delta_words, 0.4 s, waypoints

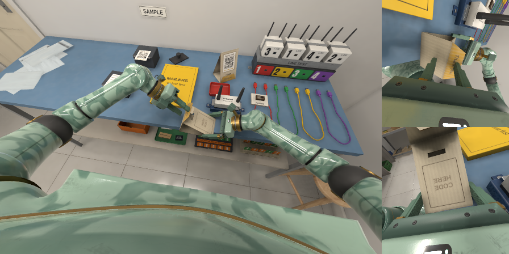R 77 550 317, -84 50 20, 23 0 97, 103. L -33 468 343, 69 70 -16, 68 -71 -16, 43. Base. Camera 1364, 0 87 49, 100 0 0

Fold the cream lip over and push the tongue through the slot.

R right 0 tipaway 0 close 2 L right 8 down 17 near 2 tipaway 0 B500500500
